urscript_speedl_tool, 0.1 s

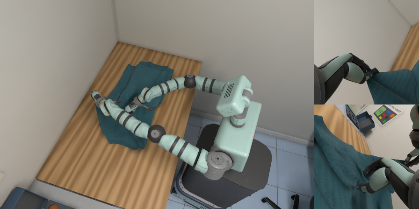R -132 1199 716, -29 96 4, -83 -24 -50, 32, tips 13 17 105, 18 62 105, 3 62 105. L -310 1062 738, -32 88 34, 61 47 -64, 0, tips 14 -37 102, 17 -48 105, 3 -45 104. Base. Camera 2061, 4 83 55, 100 -5 0

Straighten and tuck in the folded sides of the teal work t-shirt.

speedl(in_tool([0.001, -0.007, -0.002, -0.02, 0.01, -0.04]), a=5) # right
rq_move(149) # right
set_thumb([0.000, 0.000, 0.000]) # right
set_index([0.000, 0.000, 0.000]) # right
set_middle([0.000, 0.000, 0.000]) # right
speedl(in_tool([0.000, 0.000, 0.000, 0.00, 0.00, 0.00]), a=5) # left
rq_move(255) # left
set_thumb([0.000, 0.000, 0.000]) # left
set_index([0.000, 0.000, 0.000]) # left
set_middle([0.000, 0.000, 0.000]) # left
set_base([0.000, 0.000, 0.00])
